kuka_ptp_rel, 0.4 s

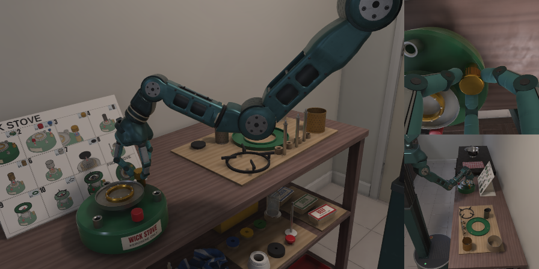R joints -42 36 80 9 -77 168, 479 376 113, 0 0 -100, -57 -82 0, 29, tips 0 -23 152, 20 11 152, -19 11 152. Torso joints 742. Base. Camera -282 750 557, 72 -57 -39, -64 -77 -6

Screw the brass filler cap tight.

PTP_REL {A1 2.76, A2 2.17, A3 -4.28, A4 14.90, A5 -4.49, A6 -22.68}
GRIP(34.6)
SET_thumb({thumb_x 0.0, thumb_y -6.4, thumb_z 1.0})
SET_index({index_x 7.6, index_y 4.1, index_z 1.2})
SET_middle({middle_x -6.9, middle_y 4.0, middle_z 1.6})
